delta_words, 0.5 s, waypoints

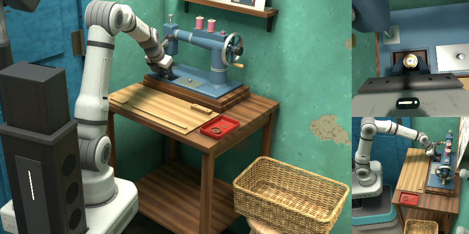R -27 742 1778, 32 86 40, 77 1 -64, 39. Base. Camera 793, 0 46 89, 100 -1 0

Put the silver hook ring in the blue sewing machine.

R down 4 near 1 tipaway 0 open 15 B500500500
